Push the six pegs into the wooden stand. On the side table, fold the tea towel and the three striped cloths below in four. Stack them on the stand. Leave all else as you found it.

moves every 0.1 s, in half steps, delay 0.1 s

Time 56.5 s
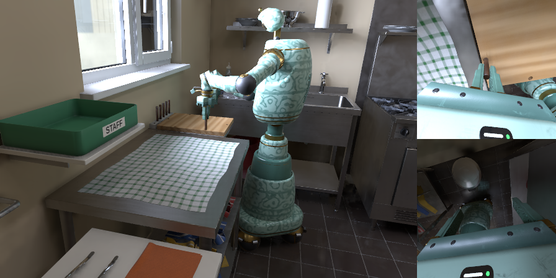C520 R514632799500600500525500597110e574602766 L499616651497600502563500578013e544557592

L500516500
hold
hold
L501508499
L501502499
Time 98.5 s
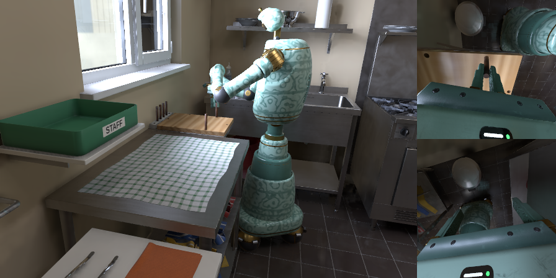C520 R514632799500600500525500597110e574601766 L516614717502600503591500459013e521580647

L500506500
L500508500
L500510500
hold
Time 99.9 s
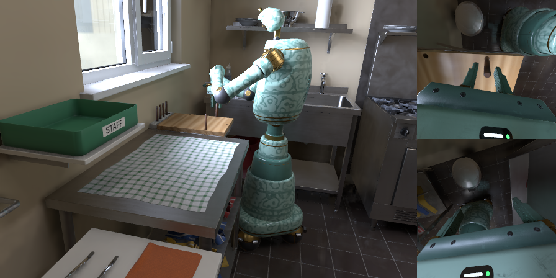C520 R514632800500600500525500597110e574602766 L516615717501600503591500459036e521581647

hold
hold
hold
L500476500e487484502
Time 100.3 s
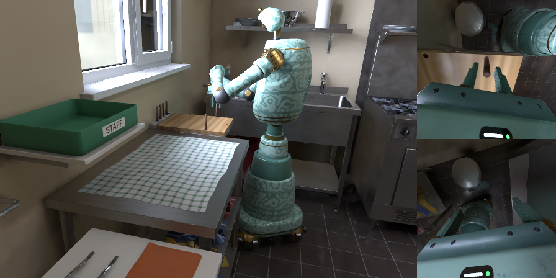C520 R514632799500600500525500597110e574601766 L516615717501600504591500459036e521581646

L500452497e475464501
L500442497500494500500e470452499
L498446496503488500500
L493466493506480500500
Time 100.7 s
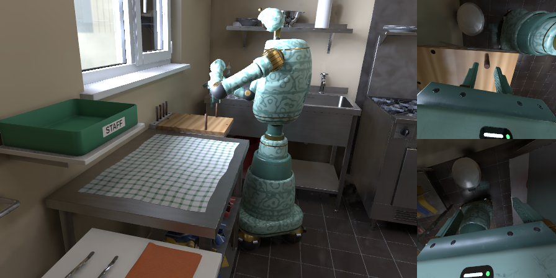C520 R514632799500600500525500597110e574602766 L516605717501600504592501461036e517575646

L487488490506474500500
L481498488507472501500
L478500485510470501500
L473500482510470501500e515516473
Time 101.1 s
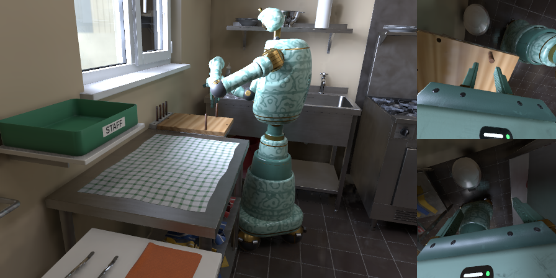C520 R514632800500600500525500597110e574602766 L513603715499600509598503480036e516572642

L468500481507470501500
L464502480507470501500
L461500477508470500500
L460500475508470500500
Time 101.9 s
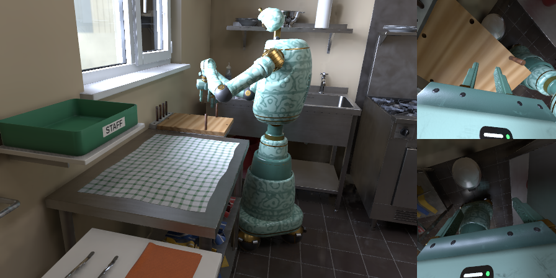C520 R514632799500600500525500597110e574602766 L495603705491598520597503526036e522575631

L450500474507470501500
L450500474509470503500
L453502477509472503500
L451502478509472503500
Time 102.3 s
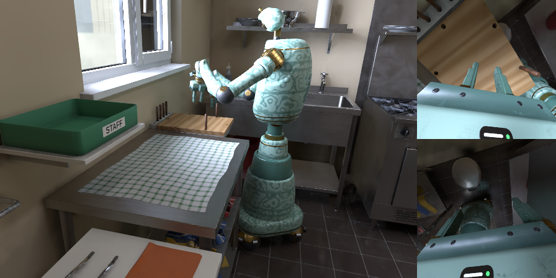C520 R514632799500600500525500597110e574601766 L484603699485596523588502547036e524577628

L451502478509470503500
L450502480507470507500
L449504481507472510500
L447508483507472513500e510520504
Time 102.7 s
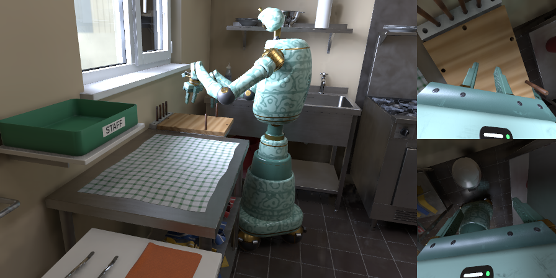C520 R514632799500600500525500597110e574601766 L473604695477594525576501565036e525577627

L446512481507472513500
L443514481507472513500
L440516482507472513500
L437518482507470513500
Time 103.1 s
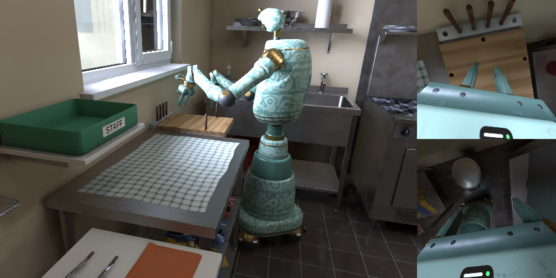C520 R514632800500600500525500597110e574602766 L460607691464590524560503580036e527581628

L436520483506470511500
L436522483506472511500
L436522483507472513500
L440520484507474513500
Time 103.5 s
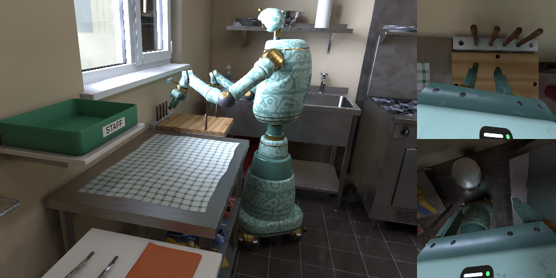C520 R514632800500600500525500597110e574602766 L446612687453586519541502591036e526583632

L446516487504478510500
L459512491504484507500
L470508494504488507500
L486504497
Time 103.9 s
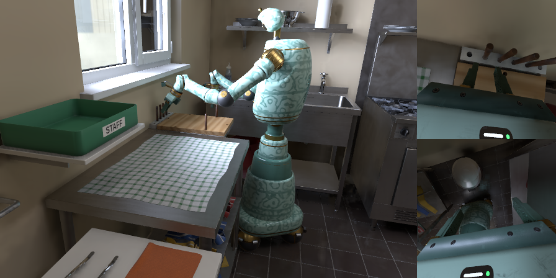C520 R514632800500600500525500597110e574602766 L436616684446583515527500596036e525583636

L497500500500498503500
hold
hold
hold
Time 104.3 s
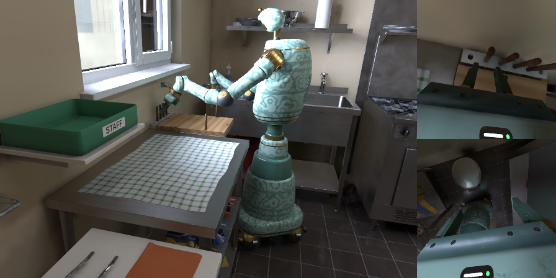C520 R514632799500600500525500597110e574602766 L434617684444582514525501597036e525583637

hold
L493504502
L485508505
L476510508
L470510508501498499500
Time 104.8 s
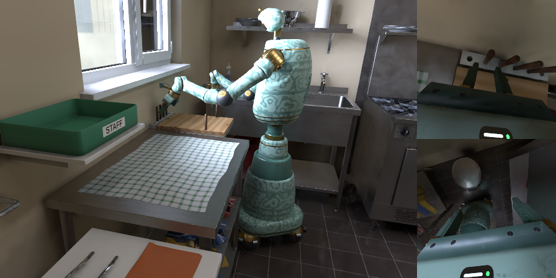C520 R514632799500600500525500597110e574602766 L432618685444582514525501597036e524583638

L468508508
L468506508
L475502506
L483500506
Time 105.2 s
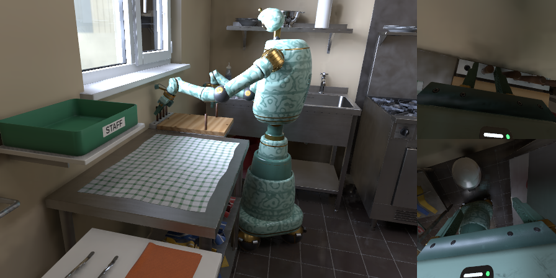C520 R514632799500600500525500597110e574602766 L425620686445582514524500597036e520579645

L493498502
hold
hold
L500500500
hold
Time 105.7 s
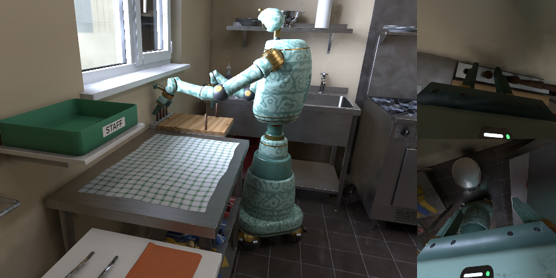C520 R514632799500600500525500597110e574602766 L423620687445582514524500597036e519578647

hold
L503498500500500500464
hold
hold
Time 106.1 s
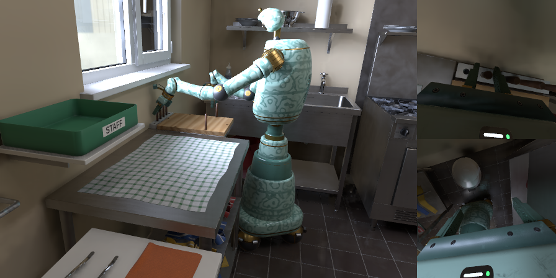C520 R514632799500600500525500597110e574602766 L423620687445582514524500597016e519578647

hold
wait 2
L500482500
L500464500
L500456500
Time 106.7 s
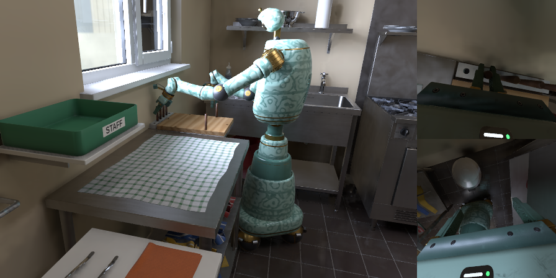C520 R514632799500600500525500597110e574602766 L423619687445582514524500597013e518577647

L500460500
L501476499
hold
hold
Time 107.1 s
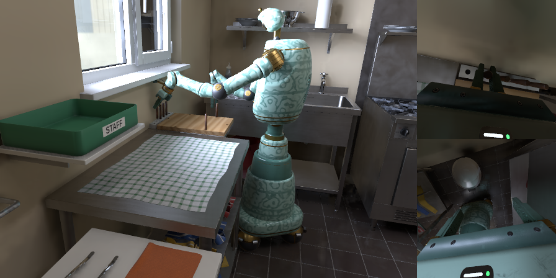C520 R514632799500600500525500597110e574602766 L423611687445582514524500597013e517575646

hold
L518494487500498500500
L536488471500496500500
L556488453500492500500
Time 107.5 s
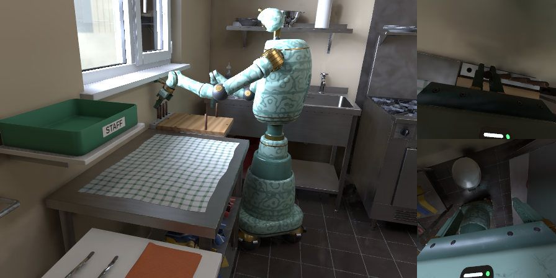C520 R514632800500600500525500597110e574602766 L426610685444582513523500597013e518576645

L568490443500488500500
L575496439501488499500
L575504439500488497500
L568510446500490497500
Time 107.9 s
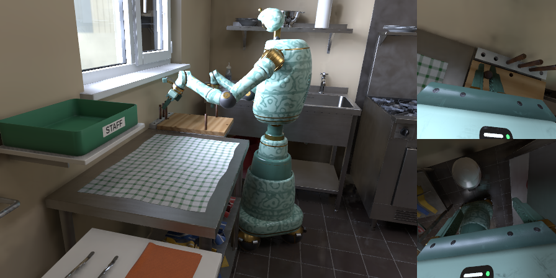C520 R514632799500600500525500597110e574602766 L440609673443582509515499599013e527583630

L558514453499492499500
L546514464500492500500
L533512474
L517508485
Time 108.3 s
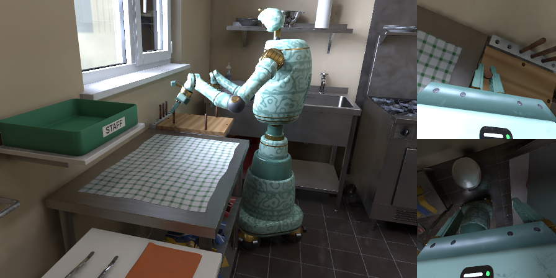C520 R514632799500600500525500597110e574602766 L451611663443582506509499600013e537586618

hold
hold
L501498501500498500500
hold
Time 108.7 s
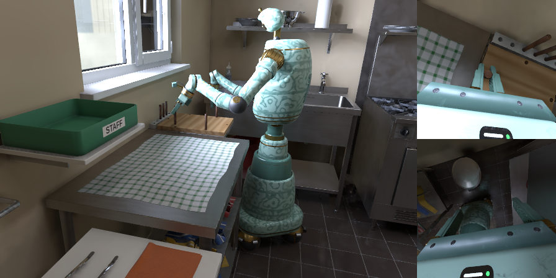C520 R514632799500600500525500597110e574602766 L452612662443582505509499600013e539586616

hold
L500502500
L499504499
L499508499
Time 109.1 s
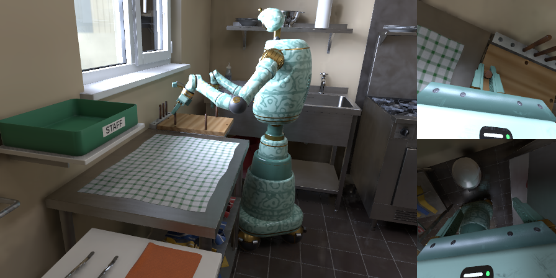C520 R514632799500600500525500597110e574602766 L453612662443582505508499600013e539586616

L499510499500500497500
L500510497
L500510497500500500500
L501510499
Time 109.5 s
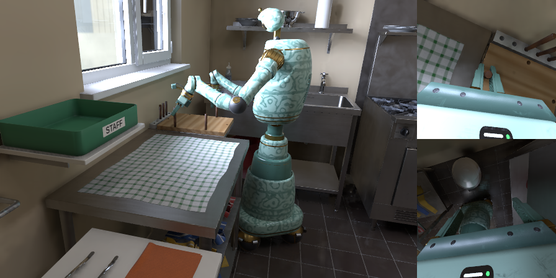C520 R514632799500600500525500597110e574602766 L452615662444583505508499600013e539586617

L501508501
L501506501
hold
L500502500
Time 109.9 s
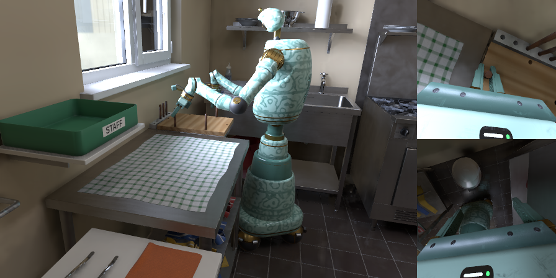C520 R514632799500600500525500597110e574602766 L452616662444583505508499600013e539587617

hold
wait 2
L500502500
L500506500
L500510500
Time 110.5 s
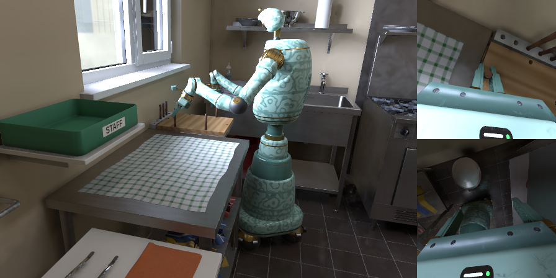C520 R514632799500600500525500597110e574602766 L452617662444583505508499600013e540587617

L500514500
L500514500
L500514500
L500510500
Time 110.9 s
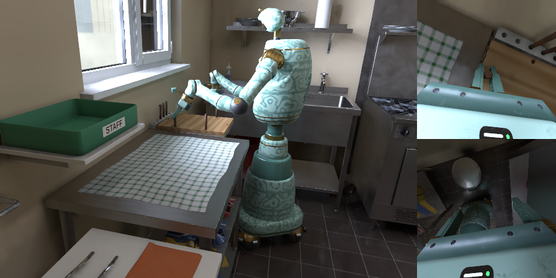C520 R514632799500600500525500597110e574602766 L452620662444583505508499600013e540588617

L500510500
hold
L500512500
hold
hold
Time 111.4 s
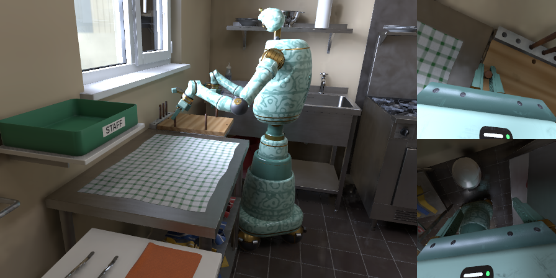C520 R514632800500600500525500597110e574602766 L452620662443582505508499600013e541588617

L500506500
L500500500
hold
hold
hold
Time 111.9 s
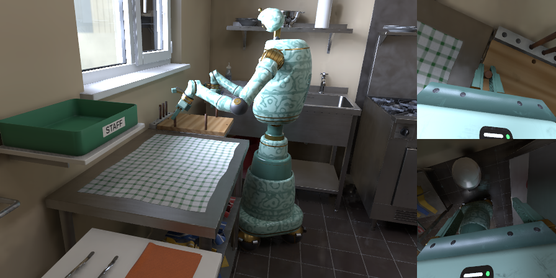C520 R514632800500600500525500597110e574602766 L452620662444582505508499600013e540588617

L500500500500500500523
hold
hold
hold
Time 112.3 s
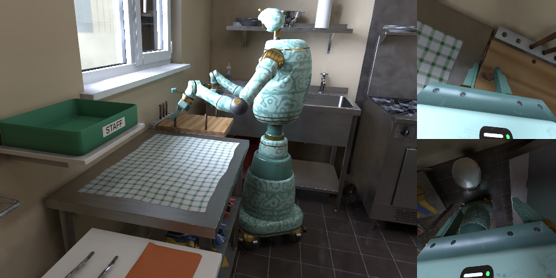C520 R514632799500600500525500597110e574602766 L452620662444582505508499600036e540588617

hold
hold
hold
L516480498
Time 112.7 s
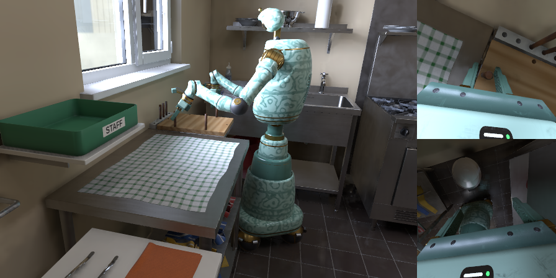C520 R514632799500600500525500597110e574602766 L452620662444582505508499600036e540588617

L530460498
L537446508500502500500
L533446526499506499500
L511464558499508499500
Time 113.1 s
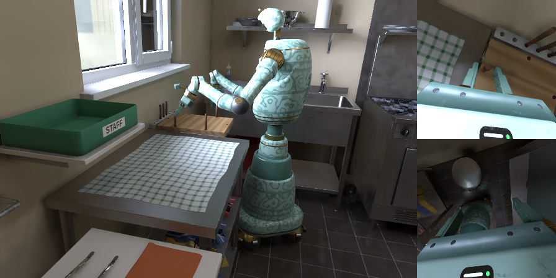C520 R514632799500600500525500597110e574602766 L456614662443582505508499600036e541587614

L488486588500510500500
L478496601500510500500
L477498602499510501500
L475498598499512501500
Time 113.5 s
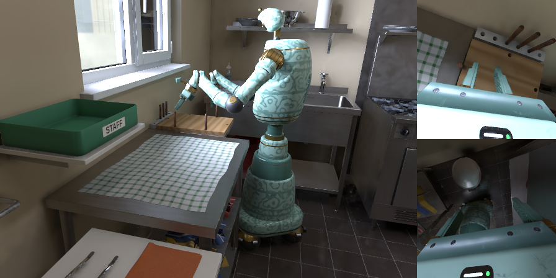C520 R514632800500600500525500597110e574602766 L456608679444582509515500599036e534588625

L472502598501512501500
L470514598501514501500
L470522593500514500500
L471526580501512501500
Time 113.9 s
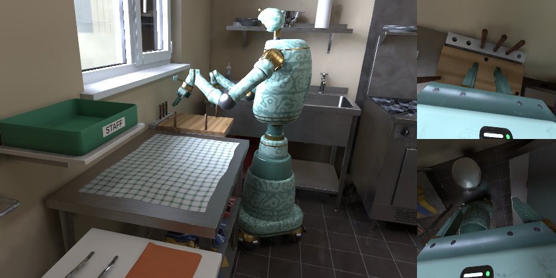C520 R514632799500600500525500597110e574602766 L450610700445582514524500597036e527587642

L473528568501510501500
L479524551501508501500
L485518536501506501500
L493510519
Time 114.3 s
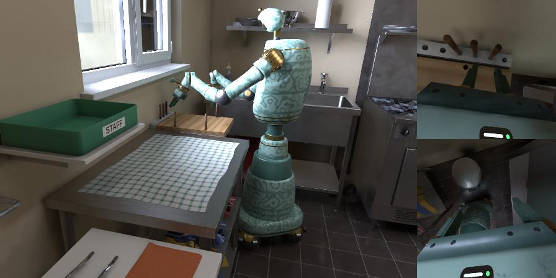C520 R514632800500600500525500597110e574602766 L444615715446582518531500595036e523584655

L499502507
hold
hold
L493504502
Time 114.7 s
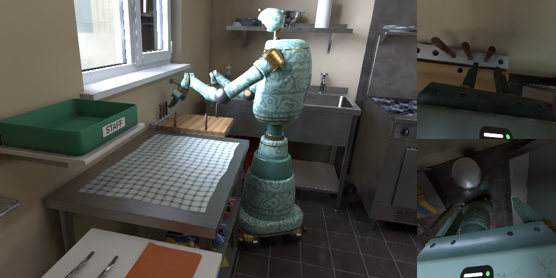C520 R514632799500600500525500597110e574602766 L443617718446582519533500595036e523584657

L485508505500502500500
L478510509
L471512511
L469510512
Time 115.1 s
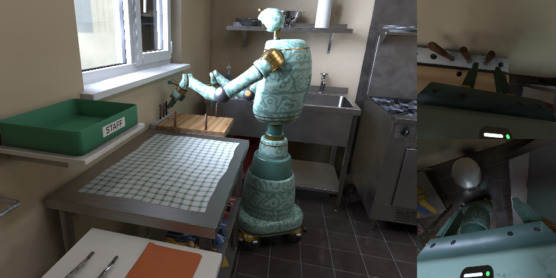C520 R514632799500600500525500597110e574602766 L440618719446582519533500594036e521582659

L469504512
L475502509
L485500505
L493498502
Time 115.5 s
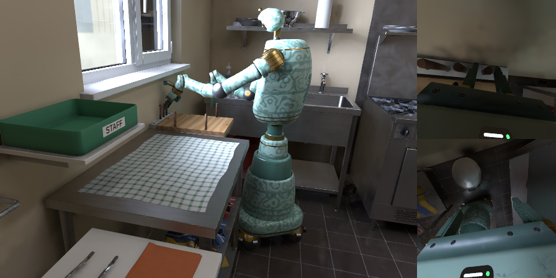C520 R514632800500600500525500597110e574602766 L434620722446582519534500594036e519578665

hold
hold
hold
L500500500500500500464
hold
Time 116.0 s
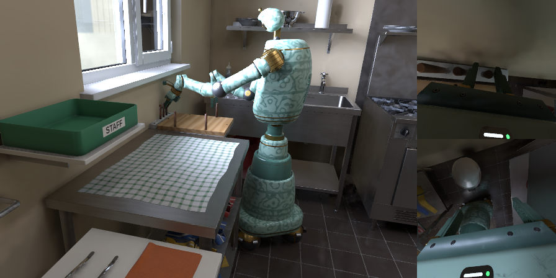C520 R514632799500600500525500597110e574602766 L433620722446582519534500594036e518577666

hold
hold
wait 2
L503480500
L503464500
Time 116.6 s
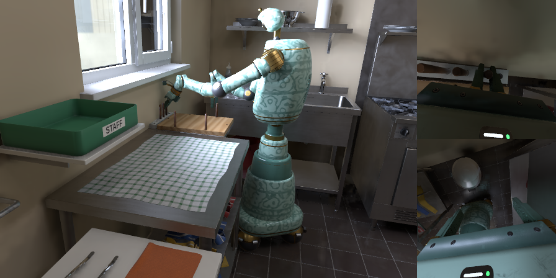C520 R514632799500600500525500597110e574602766 L432620722446582519534500594013e518577666

L500458500
L500460500
L501474501
hold
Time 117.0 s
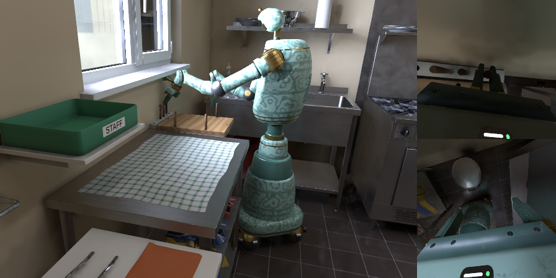C520 R514632799500600500525500597110e574602766 L433612722446582519534500594013e517575665

hold
hold
L523494502499504501500e504508482
L547490509499510501500
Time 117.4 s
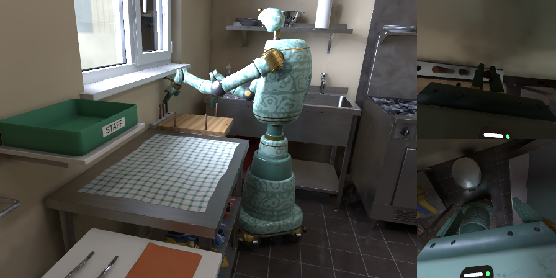C520 R514632800500600500525500597110e574602766 L433611722446582519534500594013e517575665

L572490514500514500500
L588490518501516499500
L595496519499518499500
L594504521499520499500
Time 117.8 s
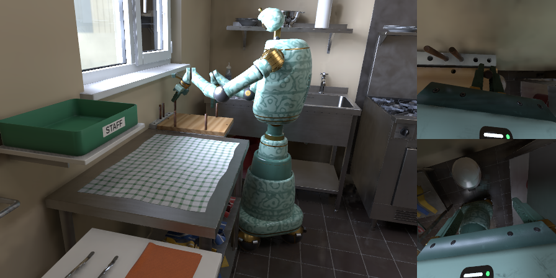C520 R514632799500600500525500597110e574602766 L449609725448581525544500590013e521582658

L585512518499518499500
L574514515499514499500
L558514511499510499500
L541512509500508500500
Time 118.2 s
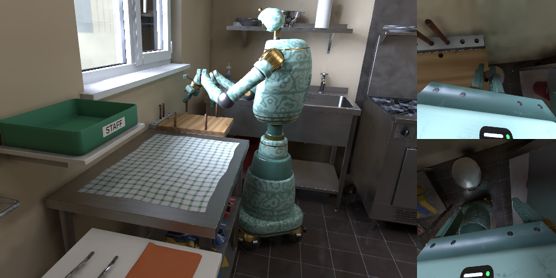C520 R514632799500600500525500597110e574602766 L466611729451582530554501584013e527589654

L523508505
L509502503501502499500
hold
hold
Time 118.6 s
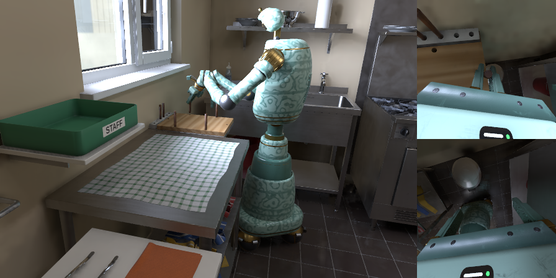C520 R514632799500600500525500597110e574602766 L470612730452582532556500583013e529591653

L500502500
L499504499
L499508501
L499510501
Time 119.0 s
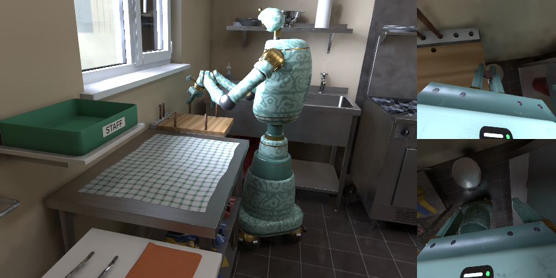C520 R514632799500600500525500597110e574602766 L470613730452582532556500583013e529591652

L500510500
L500508500
L500508500
L500508500
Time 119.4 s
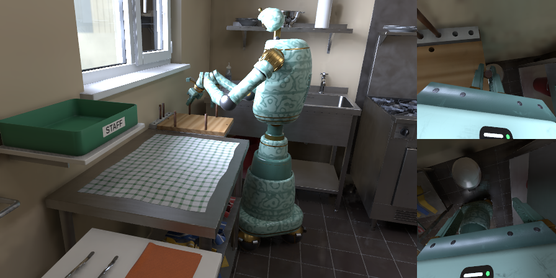C520 R514632799500600500525500597110e574602766 L470615730452582532556500583013e530592652

L501506499
L500506500
hold
L500500500
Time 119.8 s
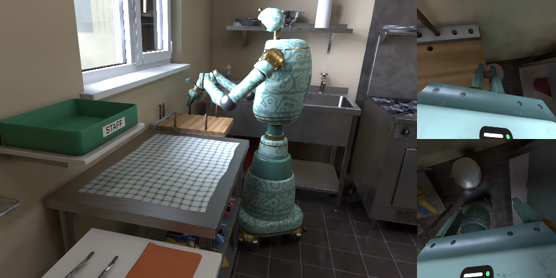C520 R514632799500600500525500597110e574602766 L470617730453582532556500583013e530592652

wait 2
L500502500
L500506500
L500512500
L500514500
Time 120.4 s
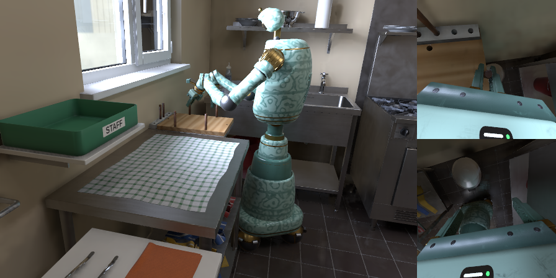C520 R514632799500600500525500597110e574602766 L470617730453582532556500583013e530592652

L500514500
L500514500
L500512500
L500510500
